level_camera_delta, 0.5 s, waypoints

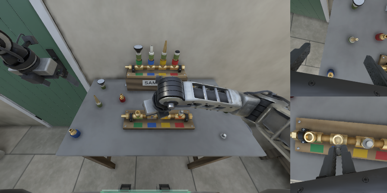R 41 379 241, -10 94 31, 95 0 31, 12. L -340 273 308, 0 94 34, 100 0 -1, 110. Base. Head 0 49. Camera 496, 0 75 66, 100 0 0

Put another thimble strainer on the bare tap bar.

R494511518500500500498 L500500500 B500500500 E500500
